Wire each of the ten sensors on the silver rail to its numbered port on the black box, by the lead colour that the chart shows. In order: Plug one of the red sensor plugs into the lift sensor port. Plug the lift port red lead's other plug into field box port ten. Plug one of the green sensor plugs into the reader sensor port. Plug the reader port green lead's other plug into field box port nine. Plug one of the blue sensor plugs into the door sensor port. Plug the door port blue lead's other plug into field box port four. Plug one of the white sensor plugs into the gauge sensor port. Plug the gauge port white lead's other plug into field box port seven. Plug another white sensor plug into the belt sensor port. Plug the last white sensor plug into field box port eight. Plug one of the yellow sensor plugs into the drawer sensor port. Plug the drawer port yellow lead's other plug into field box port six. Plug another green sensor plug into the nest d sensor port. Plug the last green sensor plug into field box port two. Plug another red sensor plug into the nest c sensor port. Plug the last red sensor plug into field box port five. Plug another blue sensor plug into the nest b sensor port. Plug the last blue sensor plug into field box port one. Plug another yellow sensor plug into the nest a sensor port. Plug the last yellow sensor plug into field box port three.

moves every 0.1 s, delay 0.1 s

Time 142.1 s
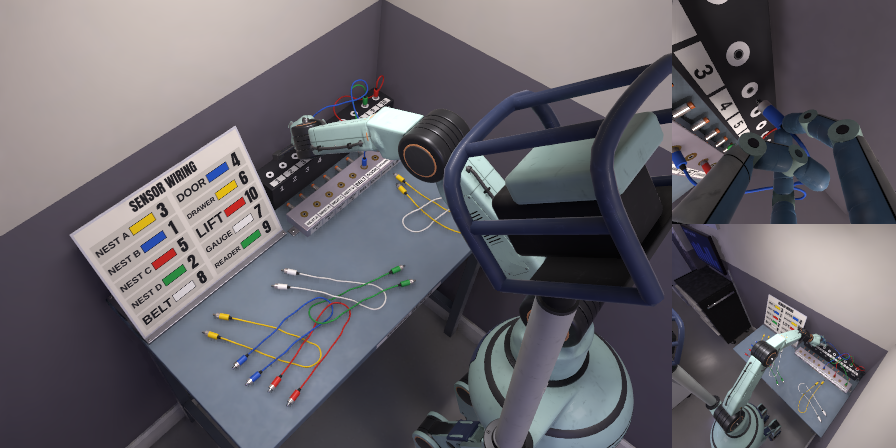C554 R481780526492564576495423564015t500528601i507503643m490505644e544695431

R499505499
hold
hold
hold
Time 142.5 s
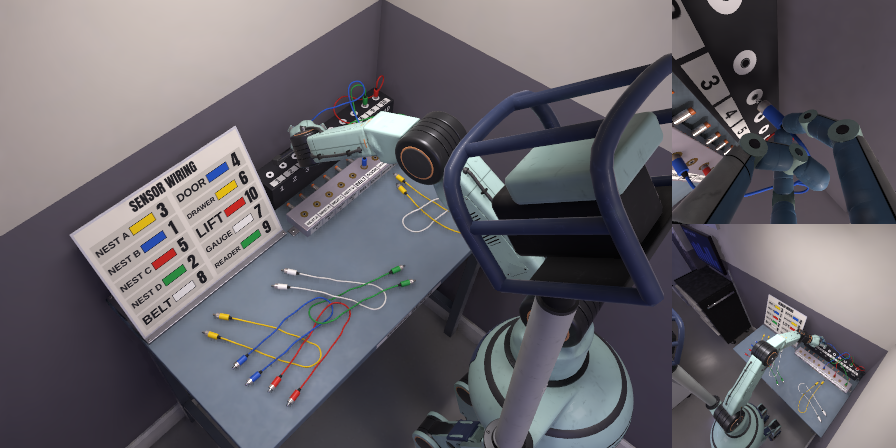C554 R480782526492562578495422562015t500528601i507503643m490505644e543696431

hold
R500502500501500501500
R501503500
R501504499501500501500
